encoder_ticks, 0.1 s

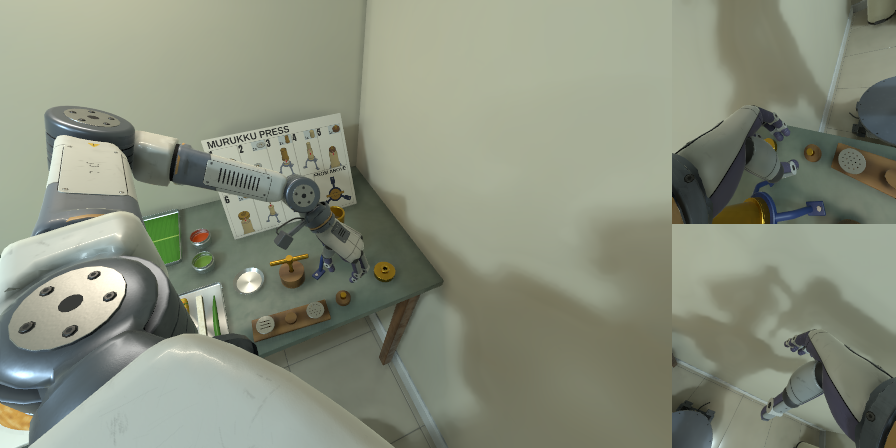R joints 10 138 49 138 -54 85 -84, 290 -200 516, 0 0 -100, 87 -50 0, 96, tips 15 -12 123, 21 106 124, 4 106 125, -13 107 122, -28 104 102. L joints 84 75 -114 114 109 -37 -54, 410 268 118, -1 0 -100, -27 96 0, 39, tips 15 -19 125, 23 -74 125, 7 -74 126, -10 -40 66, -21 -39 59. Torso joints 774. Base. Head 39 47. Camera 112 50 685, 53 42 -74, 62 -78 0
2163,3618,2611,3621,1428,3012,1097,96,15,-12,123,21,106,124,4,106,125,-13,107,122,-28,104,102,3009,2905,756,3342,3289,1628,1431,39,15,-19,125,23,-74,125,7,-74,126,-10,-40,66,-21,-39,59,774,0,0,2048,2488,2587

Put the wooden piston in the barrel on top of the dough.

2163,3618,2611,3620,1428,3012,1096,96,15,-12,123,21,106,124,4,106,125,-13,107,122,-28,104,102,2990,2879,696,3334,3247,1722,1475,40,15,-19,125,23,-74,125,7,-74,126,-10,-40,65,-21,-39,59,774,0,0,2048,2488,2587
